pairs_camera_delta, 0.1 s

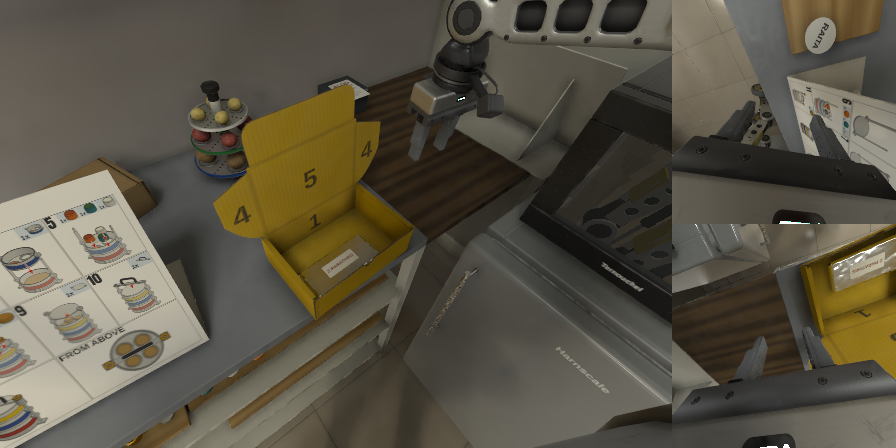R 164 -138 537, -6 59 81, -86 39 -34, 50. L -565 253 216, 10 63 77, -9 -76 64, 77. Base. Head -10 50. Camera 516, 0 -64 -77

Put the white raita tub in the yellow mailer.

R: position x=+0 y=+0 z=+0 | L: position x=-39 y=+19 z=-3 rotation rx=+0.0 ry=-4.9 rz=-7.9 | base forward=+0 left=+0 turn_left=+0.0
